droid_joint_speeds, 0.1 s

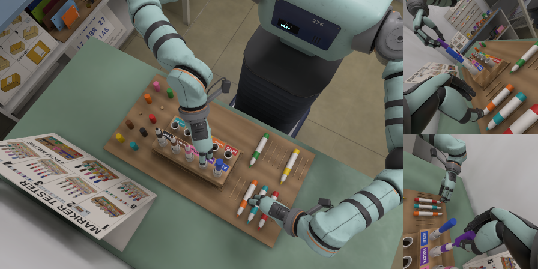R joints 107 53 -74 92 109 -72 45, 578 -39 245, 0 -1 -100, 75 67 -1, 14, tips 13 27 104, 18 53 105, 3 53 106. L joints 70 49 -41 71 136 -89 -34, 597 157 113, 1 -17 -98, -5 98 -17, 27, tips 12 -19 105, 17 -59 105, 3 -59 105. Torso joints 188. Base. Camera 747 77 922, -28 -20 -94, -54 84 -2

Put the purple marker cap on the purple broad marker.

[-0.07, 0.07, 0.03, 0.13, -0.15, 0.13, 0.03, 1.00, 0.000, 0.000, 0.000, 0.000, 0.000, 0.000, 0.000, 0.000, 0.000, 0.00, 0.00, 0.00, 0.00, 0.00, 0.00, 0.00, 0.67, 0.000, 0.000, 0.000, 0.000, 0.000, 0.000, 0.000, 0.000, 0.000, 0.000, 0.000, 0.000, 0.00]
